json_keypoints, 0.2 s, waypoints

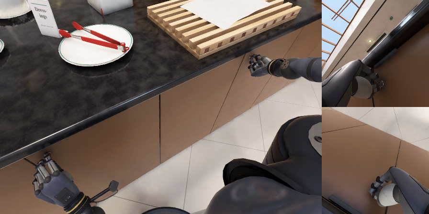R 448 -752 792, 95 -32 1, -2 -10 -100, 0, tips 13 42 123, 23 45 123, 5 55 125, -11 42 56, -22 42 51. L 451 137 789, 98 21 0, 2 -11 -99, 0, tips 16 -41 124, 23 -55 126, 4 -42 121, -10 -43 56, -22 -42 51. Camera 112 -40 1291, 51 -32 -79, -53 -85 0
{"right": {"points": [334.4, -712.7, 791.3, 448.2, -750.6, 802.2, 447.7, -752.5, 782.3], "thumb": [12.8, 42.3, 122.8], "index": [22.8, 44.7, 122.8], "middle": [4.6, 54.8, 124.8], "ring": [-10.5, 42.2, 56.0], "little": [-22.0, 42.0, 50.9]}, "left": {"points": [333.5, 111.4, 789.7, 451.1, 135.4, 779.4, 450.6, 137.6, 799.3], "thumb": [16.0, -41.0, 123.8], "index": [22.6, -54.5, 125.8], "middle": [4.4, -42.5, 120.8], "ring": [-10.0, -42.7, 56.0], "little": [-21.9, -41.7, 50.9]}}

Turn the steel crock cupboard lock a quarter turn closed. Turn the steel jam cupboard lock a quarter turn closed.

{"right": {"points": [336.5, -711.6, 792.2, 450.3, -750.2, 800.6, 449.8, -750.8, 780.4], "thumb": [18.6, 67.1, 110.7], "index": [20.1, 37.7, 119.2], "middle": [4.9, 41.5, 118.2], "ring": [-10.7, 42.5, 55.7], "little": [-21.6, 41.9, 50.8]}, "left": {"points": [334.7, 109.2, 789.1, 452.2, 133.9, 779.1, 451.9, 134.9, 799.6], "thumb": [16.6, -68.2, 110.7], "index": [19.5, -35.8, 116.9], "middle": [4.8, -37.9, 117.5], "ring": [-10.2, -42.9, 55.8], "little": [-21.0, -41.7, 51.4]}}
